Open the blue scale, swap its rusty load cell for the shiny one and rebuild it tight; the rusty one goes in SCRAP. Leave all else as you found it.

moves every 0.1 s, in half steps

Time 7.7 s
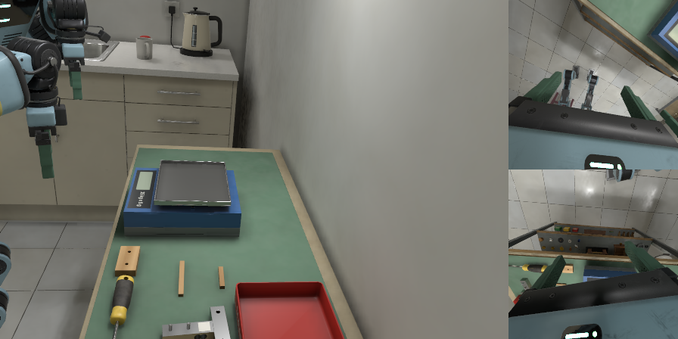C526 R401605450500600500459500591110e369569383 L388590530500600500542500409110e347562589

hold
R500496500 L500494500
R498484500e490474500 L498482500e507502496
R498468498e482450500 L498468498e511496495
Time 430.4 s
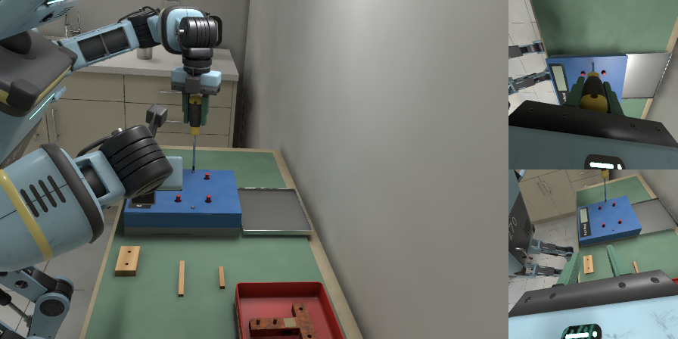C526 R462591415489557581599499514048e408578325 L471595504500600501600500498033e428549567

L500498498500384500500
L500500500500384500500e492478498
L502500500500388500500
L500498500500394500500
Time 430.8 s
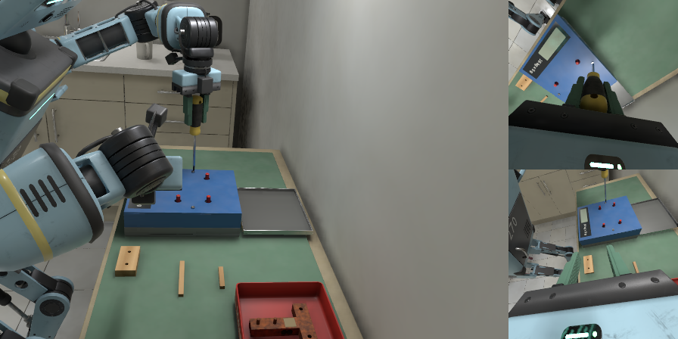C526 R462591415489557581599499514048e408578325 L471595504499600501568500573033e427544566

L500500500498392500500
L500500502500388500500
L500500500500386500500
L500500500500386500500
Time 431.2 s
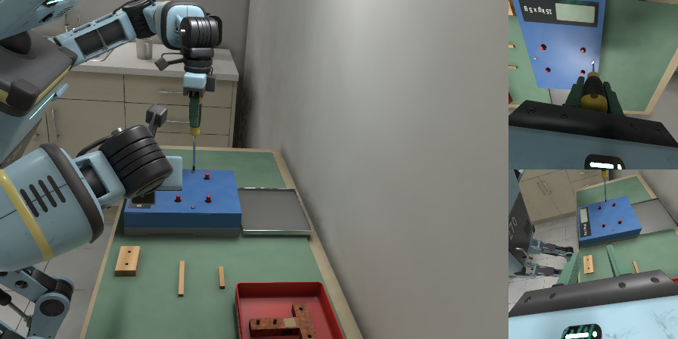C526 R462591415489557581599499514048e408578325 L471595504499600500492500600033e426541566

L500498500500386500500
L500498500500386500500
L500500500500384500500
L498500500500384500500e488474493
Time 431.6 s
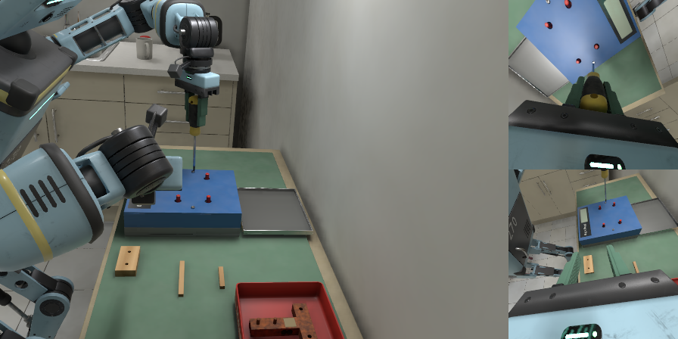C526 R462591414489557581599499514048e408578325 L471595504499600500420500559033e424537565

L498500500500386500500
L500500500498384500500
L500500500498414500500
L500502500500460500500
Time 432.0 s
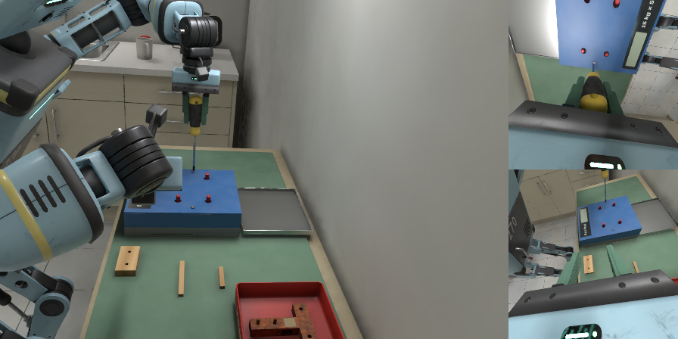C526 R462591414489557581599499514048e408578325 L471595504500600499400500494033e421532563

L500508500
L500512500e500498498
L502512502
hold
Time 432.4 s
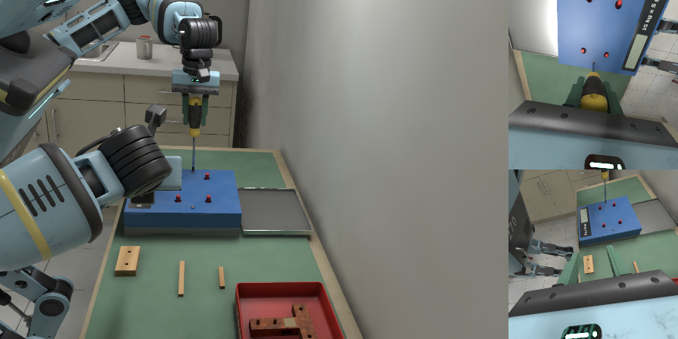C526 R462591414489557581599499514048e408578325 L470596504500600499400500492033e421532563

hold
L502510502500548500500
L500510500500596500500
L500510500500614500500
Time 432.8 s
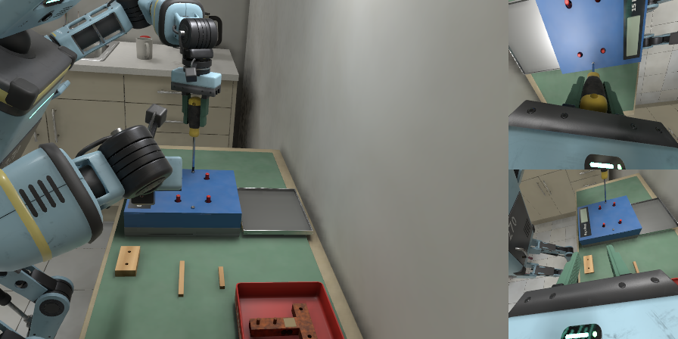C526 R462591414489557581599499514048e408578325 L471596504499600499406500535033e423534564

L500510500500616500500e510524508
L502510502500618500500
L502510502500618500500
L502510502500618500500
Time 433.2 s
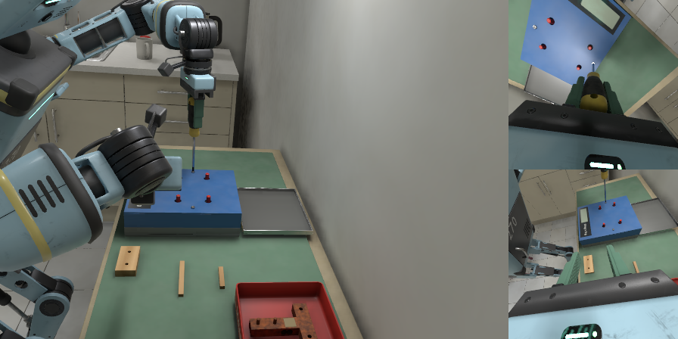C526 R462591414489557581599499514048e408578325 L471596503499600500456500590033e425539565

L502510502500616500500
L502510500500616498500e508522506
L502510500500616498500e506520506
L502510500500618498500e508522504
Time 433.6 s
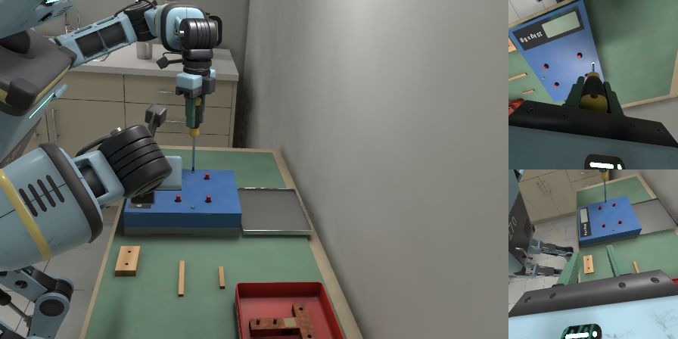C526 R462591414489557581599499514048e408578325 L470596503499600500548500588033e427544566

L502510502500618500500
L502508502500618500500
L502508500500616500500
L500508500500616498500e506522504
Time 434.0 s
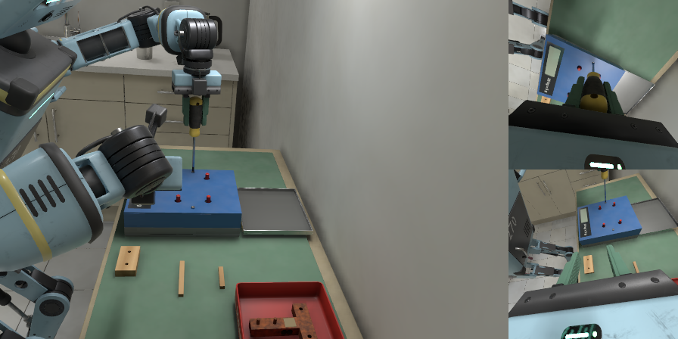C526 R462591414489557581599499514048e408578325 L471596503499600501598501522033e428549567

L500508500500618498500e504514502
L500508502500618500500
L502508502500618500500
L502508502500620500500
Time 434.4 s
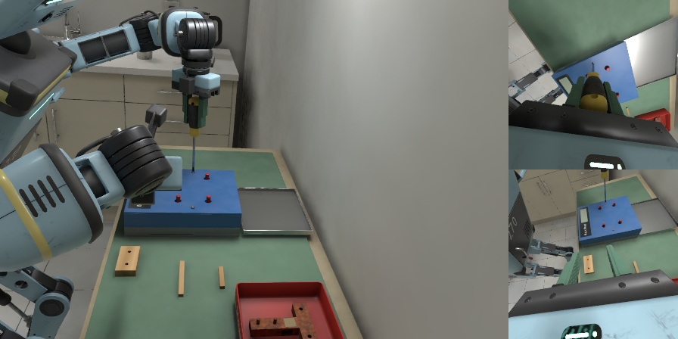C526 R462591414489557581599499514048e408578325 L470596503500600500581500442033e429552567

L500508502500614500500e506518500
L500508500500590500500e502510502
L500500500500500500500
hold
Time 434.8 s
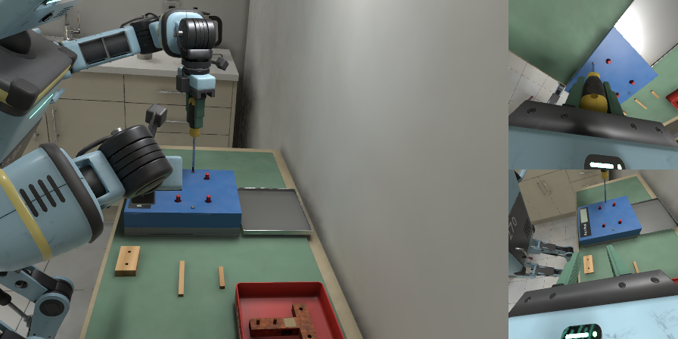C526 R462591414489557581599499514048e408578325 L470596503500600500560500420033e430553567

hold
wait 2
L500498500
L500486500
L498476494496496500500
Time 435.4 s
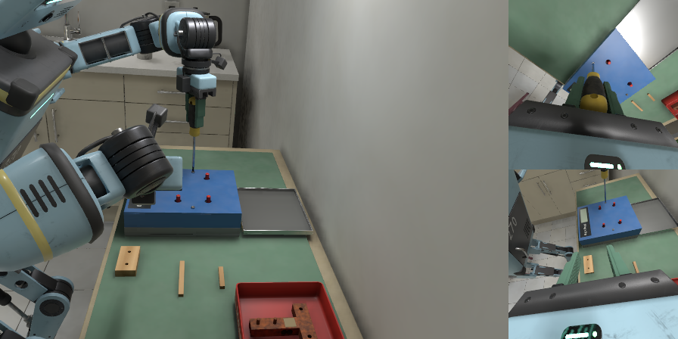C526 R462591414489557581599499514048e408578325 L470596503500600500561500421033e429553567

L490480459482476499500
L482494425464454500500
L479500407456442504500
L479498405454440508500
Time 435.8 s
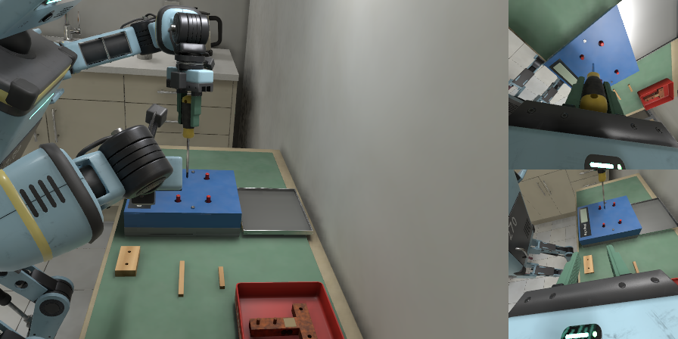C526 R462591414489557581599499514048e408578325 L467592490503598479581486443033e430555568

L477498403451442514500
R500500506498500500500 L477496405449444517500e502524508
R498498536492500500500 L477496407451446524500
R497496568484500499500 L479496409451450526500
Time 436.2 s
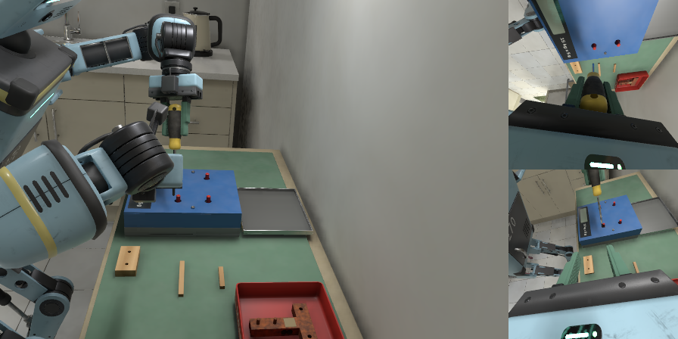C526 R462591417489559580599499514048e410579326 L463592470507585449598485487033e431560568

R498494584480500497500 L482504421455458526500
R498494584478500497500 L485514439463468522500
R496500582478500499500 L490528463479482513500
R496506578480500499500 L495538484
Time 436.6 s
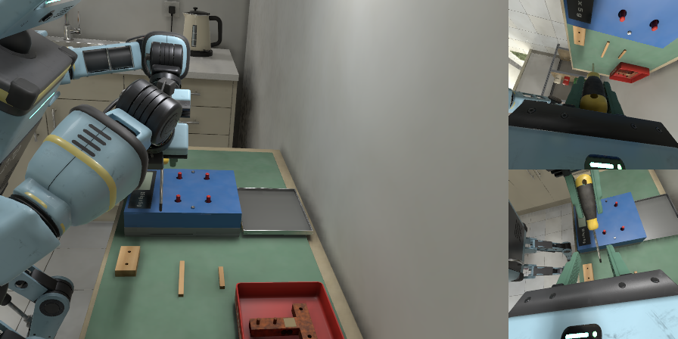C526 R461590436490571569599500514048e428580337 L459595456510571430599500513033e432567568

R497516564e554494547 L500528496
R497526550496500498500e529498525 L500510500498500500500
R496534540e519510519
R494540538
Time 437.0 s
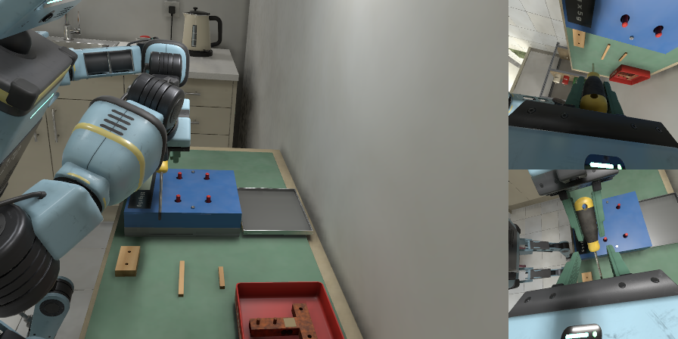C526 R460595448491575565599500515048e437580345 L459598456510570430599500514033e433569568

R494544538
R496540536500500500460
R497526522500500500460
R500508506500500500460
